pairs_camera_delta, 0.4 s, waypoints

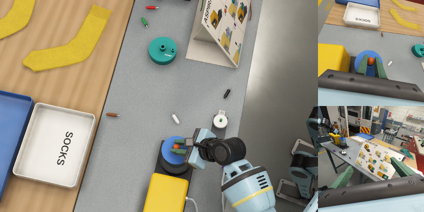R 581 -493 1547, -92 35 18, -36 -93 -5, 110. L 55 125 1523, -66 0 75, 37 -87 33, 20. Base. Camera 1638, -1 -37 -93

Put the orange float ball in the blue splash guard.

R: position x=+0 y=+0 z=+0 | L: position x=+0 y=+1 z=+4 grip=-3 | base forward=+0 left=+0 turn_left=+0.0
